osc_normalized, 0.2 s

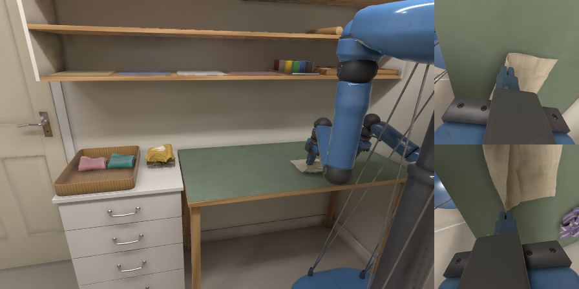R 368 -125 98, 27 -1 -96, 96 -2 27, 2. L 390 113 78, 24 0 -97, 97 -2 24, 2. Base. Camera -646 844 620, 91 -20 -36, -21 -98 2

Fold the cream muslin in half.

[-0.065, 0.005, -0.026, 0.000, 0.000, 0.000, 0.90, -0.056, 0.002, -0.026, 0.000, 0.000, 0.000, 1.00, 0.000, 0.000, 0.000]
